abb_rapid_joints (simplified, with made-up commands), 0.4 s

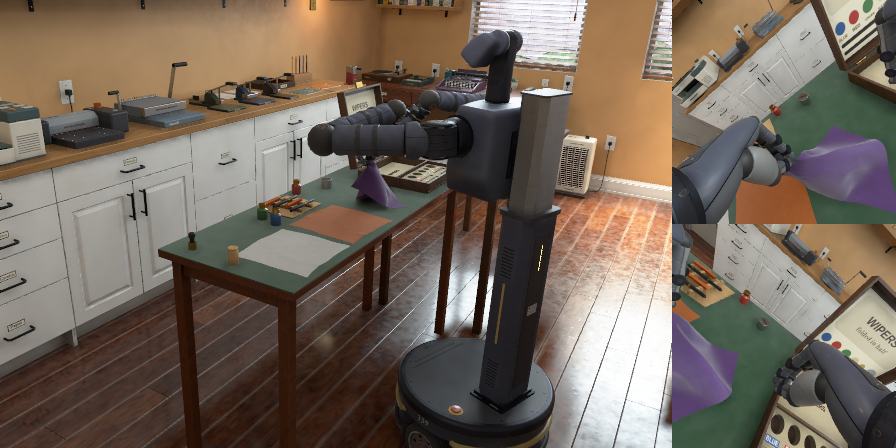R joints 88 39 -82 115 61 -71 56, 523 -59 950, 0 5 -100, 91 41 3, 0, tips 15 41 125, 24 51 126, 6 51 126, -10 40 66, -21 39 60. L joints 84 43 -77 134 54 -105 98, 451 138 950, 3 -4 -100, -96 -27 -1, 0, tips 14 -43 122, 23 -50 125, 4 -53 125, -13 -47 121, -28 -49 109. Torso joints 615. Base. Camera -1050 1497 1510, 72 -59 -37, -62 -78 3
T_ROB_R: MoveAbsJ [87.6,39.4,-82.5,115.1,61.3,-70.9,56.0], v10, fine, tool0;
T_ROB_R: g_MoveTo 0.0;
T_ROB_R: Set_thumb [14.9,41.0,124.5];
T_ROB_R: Set_index [23.8,50.5,125.8];
T_ROB_R: Set_middle [6.2,50.8,125.6];
T_ROB_R: Set_ring [-9.7,40.1,65.8];
T_ROB_R: Set_little [-21.1,39.1,59.6];
T_ROB_L: MoveAbsJ [83.6,43.4,-77.1,133.8,54.2,-104.8,98.2], v10, fine, tool0;
T_ROB_L: g_MoveTo 0.0;
T_ROB_L: Set_thumb [14.1,-42.6,122.5];
T_ROB_L: Set_index [22.6,-49.5,125.4];
T_ROB_L: Set_middle [3.9,-53.2,125.4];
T_ROB_L: Set_ring [-12.8,-47.1,121.2];
T_ROB_L: Set_little [-27.9,-49.4,109.2];
Set_torso [615.4];
Set_base [0.0,0.0,0.0];

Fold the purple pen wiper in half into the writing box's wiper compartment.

T_ROB_R: MoveAbsJ [88.0,39.3,-82.2,115.1,61.9,-71.2,55.9], v10, fine, tool0;
T_ROB_R: Set_thumb [15.0,44.9,122.7];
T_ROB_R: Set_index [23.3,48.4,124.2];
T_ROB_R: Set_middle [6.4,48.6,123.9];
T_ROB_R: Set_ring [-9.7,40.0,60.6];
T_ROB_R: Set_little [-20.2,39.6,55.5];
T_ROB_L: MoveAbsJ [85.4,43.6,-78.1,133.7,55.4,-104.3,98.7], v20, fine, tool0;
T_ROB_L: Set_thumb [18.6,-66.6,110.3];
T_ROB_L: Set_index [18.7,-31.8,116.8];
T_ROB_L: Set_middle [4.6,-44.8,121.1];
T_ROB_L: Set_ring [-12.8,-47.0,121.2];
T_ROB_L: Set_little [-27.8,-49.4,109.2];
Set_torso [613.9];
